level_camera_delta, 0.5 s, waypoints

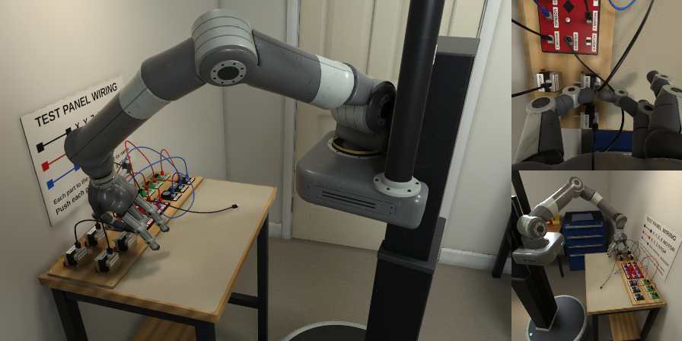R -346 615 876, 6 97 25, 96 1 -27, 5, tips 0 -15 159, 30 94 176, 0 13 161, -30 95 176. Base. Camera 694, 0 45 89, 100 1 0

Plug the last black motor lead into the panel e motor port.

R499500498497500501495t500511494i500499501m500485491r500499501 B500500500
